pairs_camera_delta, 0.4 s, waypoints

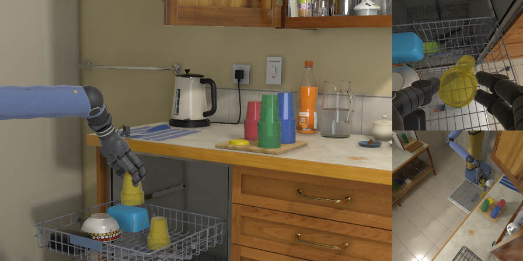R -219 155 2048, 37 81 46, 69 10 -71, 50, tips 0 -37 176, 15 36 178, -15 36 178. Base. Camera 694, 1 -99 -14

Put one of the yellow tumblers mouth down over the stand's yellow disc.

position x=+90 y=-113 z=-23 rotation rx=+0.3 ry=-6.7 rz=-0.6 grip=-15 thumb thumb_x=+0 thumb_y=+10 thumb_z=-2 index index_x=+0 index_y=-8 index_z=-1 middle middle_x=+0 middle_y=-8 middle_z=-1 | base forward=+0 left=+0 turn_left=+0.0
